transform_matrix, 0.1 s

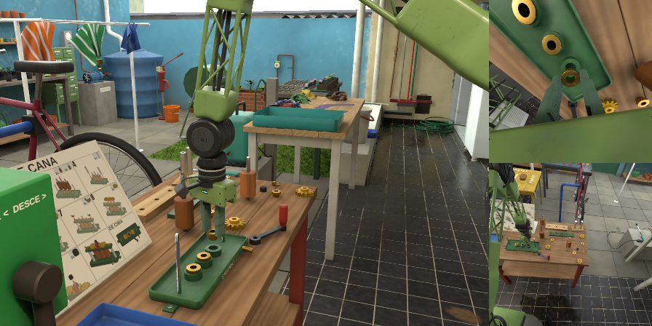R 744 98 67, 0 0 -100, 97 -22 0, 31. Base. Camera 252 892 524, 44 -85 -29, -89 -46 0
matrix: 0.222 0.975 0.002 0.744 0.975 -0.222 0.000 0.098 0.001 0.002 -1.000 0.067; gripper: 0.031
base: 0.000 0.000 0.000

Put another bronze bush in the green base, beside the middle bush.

matrix: 0.222 0.975 0.002 0.744 0.975 -0.222 0.000 0.098 0.001 0.002 -1.000 0.063; gripper: 0.000
